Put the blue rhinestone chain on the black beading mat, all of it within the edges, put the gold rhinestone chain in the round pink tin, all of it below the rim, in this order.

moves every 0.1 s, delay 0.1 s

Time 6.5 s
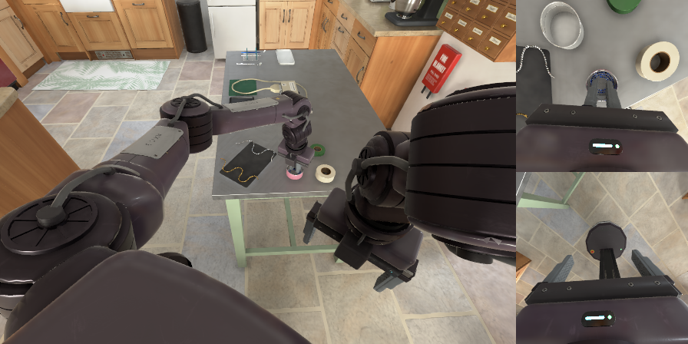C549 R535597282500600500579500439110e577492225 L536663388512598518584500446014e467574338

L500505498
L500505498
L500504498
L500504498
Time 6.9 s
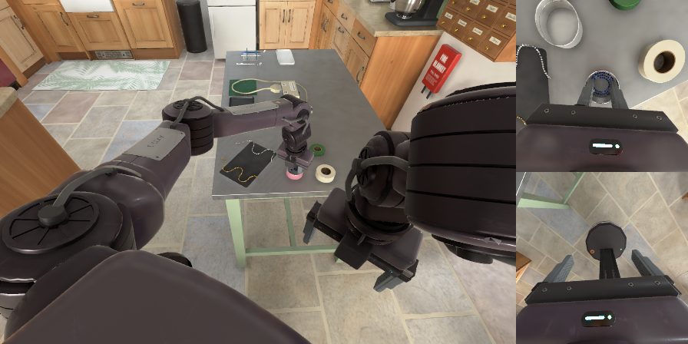C549 R535597282500600500579500439110e577492225 L536665388512598518584500446030e468575337

L500504498
L500504499
L500499498
hold
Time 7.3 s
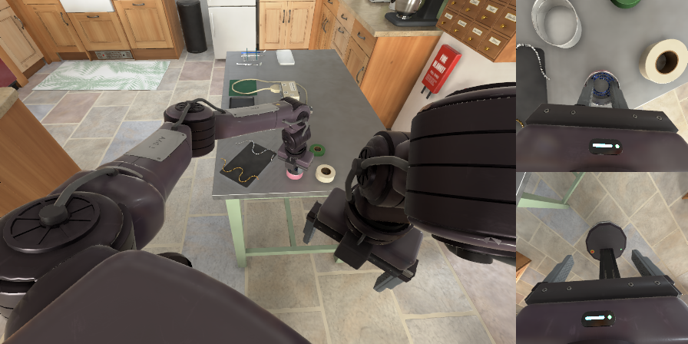C549 R536597282500600500579500439110e578492225 L536667388512598518584500446030e469576337

hold
L500499499
hold
hold
L500500499
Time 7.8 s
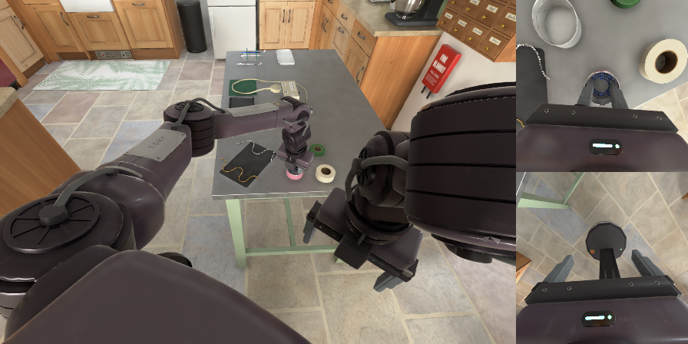C549 R535597282500600500579500439110e577492225 L536666388512598518584500446030e469576337

L500501499500500500490
L499501498500500500490
L499500498500500500490
L500500498500500501490
L500500499500500501490
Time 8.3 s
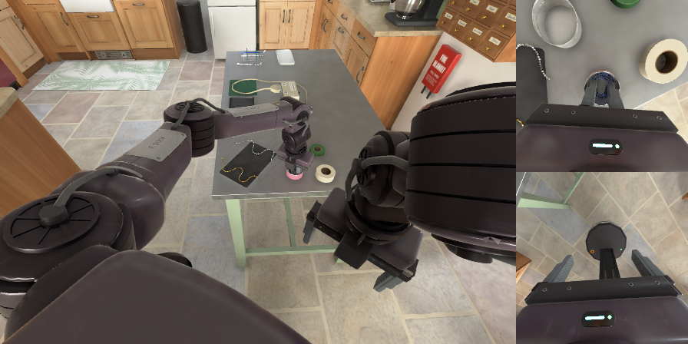C549 R536597282500600500579500439110e577492225 L536666388512598518584500446020e469576337

L500500499500500500490
L500500498500500500490
hold
L499500499500500500494
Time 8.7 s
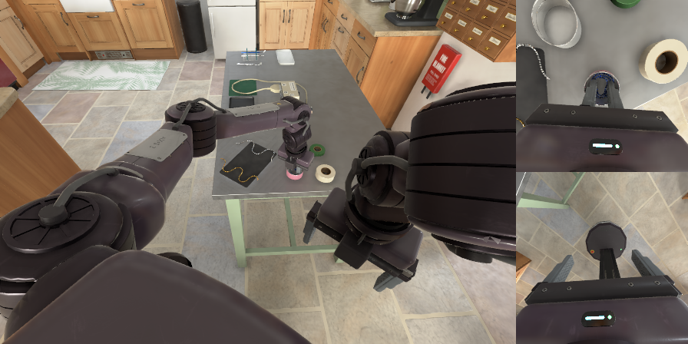C549 R536597282500600500579500439110e577492225 L536666388511598517584500446012e469576337

L499500499500500500495
hold
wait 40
L500498498
L500496498500500500529
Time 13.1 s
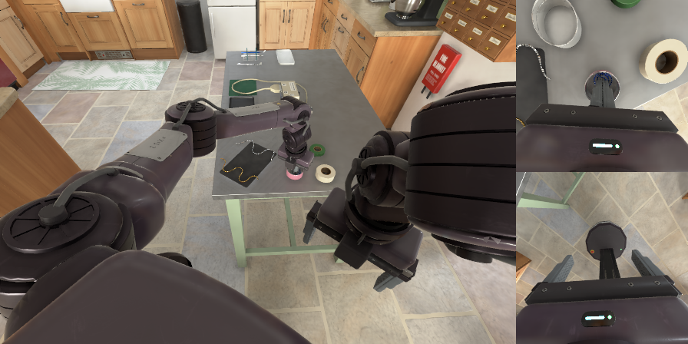C549 R535597282500600500579500439110e577492225 L536666388511598517584500446000e469576337

L500496499
hold
hold
hold
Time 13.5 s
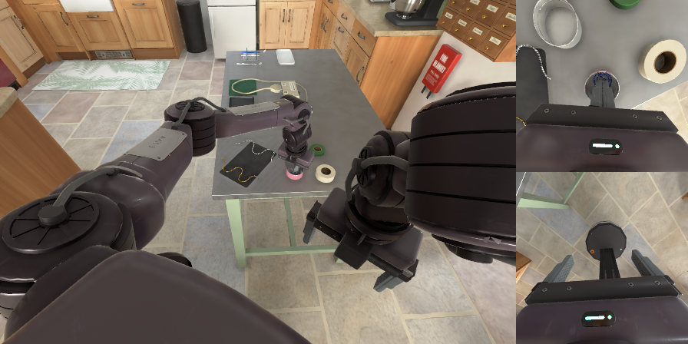C549 R535597282500600500579500439110e577492225 L536666388511598517584500446000e469575337

hold
hold
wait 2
L500502498
L500505498500500500471
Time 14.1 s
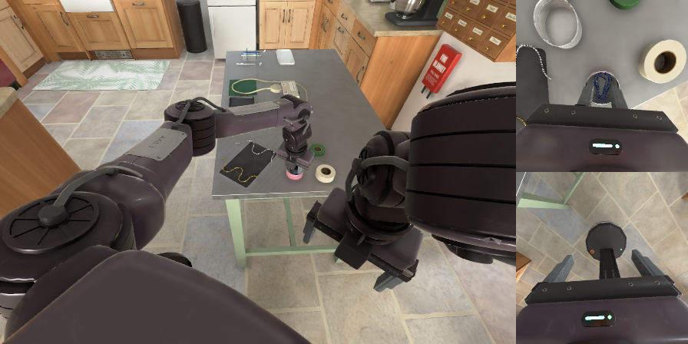C549 R535597282500600500579500439110e577492225 L536666388511598517584500446029e469575337

hold
hold
L499501498
hold
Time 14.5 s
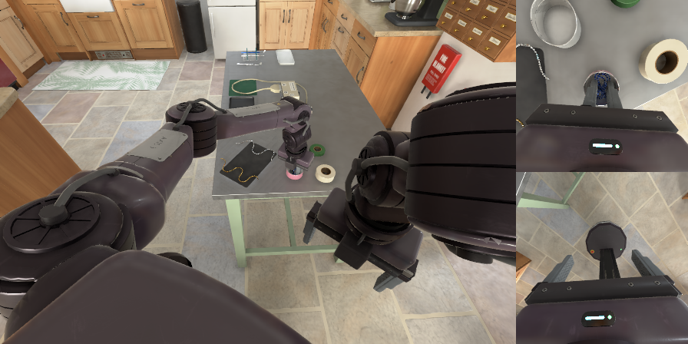C549 R535597282500600500579500439110e577492225 L536667388511598517584500446010e470576337

hold
L499499498
L499485498
L500468499
